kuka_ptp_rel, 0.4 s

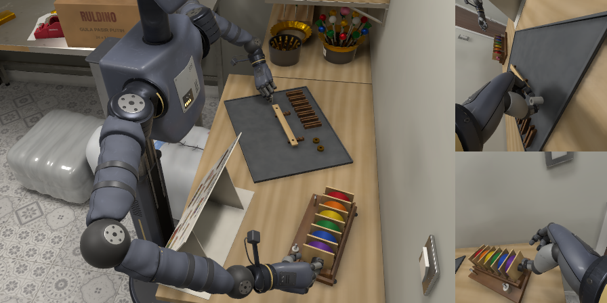R joints 73 73 -110 97 -141 -18 -87, 537 -277 188, 15 80 -58, 98 -6 17, 22, tips 15 21 124, 15 73 125, 6 44 74, -10 40 66, -21 39 59. L joints 113 127 -146 88 132 -53 -150, 211 538 36, 46 10 -88, -22 98 0, 7, tips 15 -30 125, 16 -60 126, 6 -44 74, -10 -40 66, -21 -39 59. Torso joints 845. Base. Camera 595 -914 1170, -27 67 -69, 94 33 -4

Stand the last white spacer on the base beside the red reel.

R: PTP_REL {A1 -0.01, A2 0.06, A3 -0.03, A4 -0.02, A5 -0.03, A6 -0.11, A7 0.02}
R: GRIP(21.8)
L: PTP_REL {A1 -2.85, A2 0.23, A3 3.27, A4 2.41, A5 -0.22, A6 -0.12, A7 1.63}
L: GRIP(0.0)
L: SET_thumb({thumb_x 0.3, thumb_y -4.1, thumb_z -0.8})
L: SET_index({index_x 0.0, index_y 2.9, index_z -0.5})
L: SET_middle({middle_x 0.1, middle_y -0.2, middle_z -3.4})
L: SET_ring({ring_x 0.0, ring_y 0.0, ring_z -2.6})
L: SET_little({little_x 0.6, little_y 0.0, little_z -3.1})
